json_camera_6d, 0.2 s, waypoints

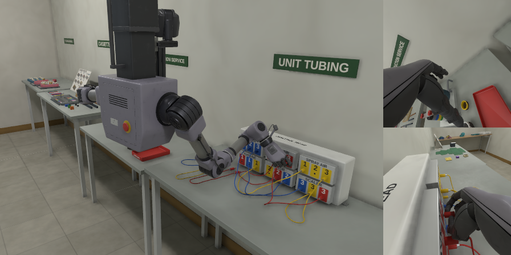R 461 180 1431, 54 67 51, 25 45 -86, 0, tips 8 45 105, 22 63 111, 5 46 63, -12 43 56, -28 40 51. L -234 -138 1843, -19 80 57, -60 37 -71, 96, tips 15 12 123, 26 -105 124, 5 -106 125, -16 -106 122, -40 -102 103. Base. Camera 730, 1 -95 -31
{"right": {"position": [0.461, 0.180, 1.431], "rotation": [0.805, -0.589, -0.067, 0.255, 0.446, -0.858], "gripper": 0.000, "thumb": [0.008, 0.045, 0.105], "index": [0.022, 0.063, 0.111], "middle": [0.005, 0.046, 0.063], "ring": [-0.012, 0.043, 0.056], "little": [-0.028, 0.040, 0.051]}, "left": {"position": [-0.234, -0.138, 1.843], "rotation": [0.779, 0.475, -0.409, -0.598, 0.365, -0.714], "gripper": 0.096, "thumb": [0.015, 0.012, 0.123], "index": [0.026, -0.105, 0.124], "middle": [0.005, -0.106, 0.125], "ring": [-0.016, -0.106, 0.122], "little": [-0.040, -0.102, 0.103]}, "base": [0.000, 0.000, 0.000]}

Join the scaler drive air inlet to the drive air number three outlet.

{"right": {"position": [0.476, 0.170, 1.442], "rotation": [0.798, -0.599, -0.060, 0.275, 0.452, -0.849], "gripper": 0.000, "thumb": [0.021, 0.066, 0.087], "index": [0.020, 0.028, 0.084], "middle": [0.005, 0.044, 0.063], "ring": [-0.012, 0.043, 0.055], "little": [-0.027, 0.040, 0.051]}, "left": {"position": [-0.230, -0.142, 1.846], "rotation": [0.778, 0.468, -0.419, -0.601, 0.363, -0.712], "gripper": 0.096, "thumb": [0.015, 0.012, 0.123], "index": [0.026, -0.105, 0.124], "middle": [0.005, -0.106, 0.125], "ring": [-0.016, -0.106, 0.122], "little": [-0.040, -0.102, 0.103]}, "base": [0.000, 0.000, 0.000]}
